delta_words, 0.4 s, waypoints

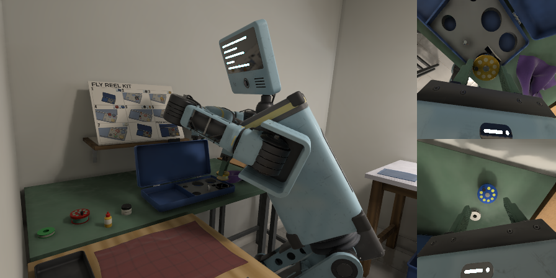R -43 333 1460, 1 100 0, 46 -1 89, 73. L 80 335 1060, -24 97 8, 30 0 95, 57. Base. Camera 432, 1 18 98, 100 -5 0

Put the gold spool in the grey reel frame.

R right 0 L down 25 tipaway 0 close 10 B500500500
